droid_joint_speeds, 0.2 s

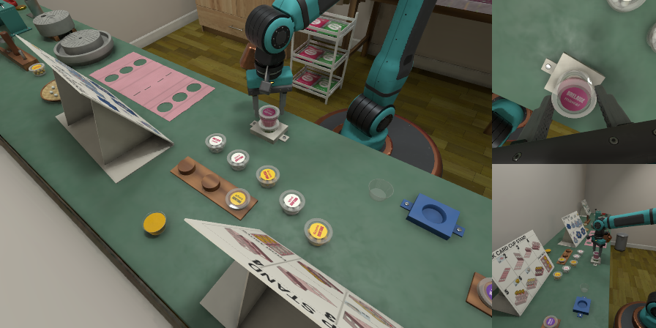R joints -19 -10 118 0 72 117, 514 155 78, 0 0 -100, 99 -14 0, 58. Camera 682 761 585, -10 -65 -76, -97 22 -6

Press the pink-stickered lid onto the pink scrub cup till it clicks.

[0.00, 0.01, 0.04, 0.00, -0.06, 0.00, 0.56]
